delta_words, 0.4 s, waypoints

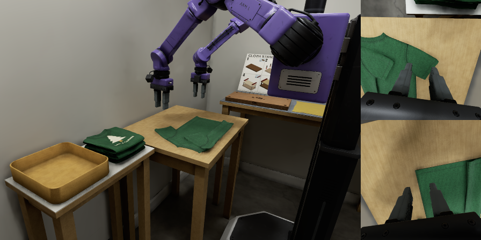R 115 289 1215, 0 100 0, 87 0 -50, 36. L -74 279 953, 0 100 0, -77 0 64, 36. Base. Camera 1149, 1 34 94, 100 -4 0

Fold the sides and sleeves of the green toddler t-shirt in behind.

R left 1 down 4 near 1 tipaway 0 close 4 L left 2 down 6 away 4 tipaway 0 B500500500
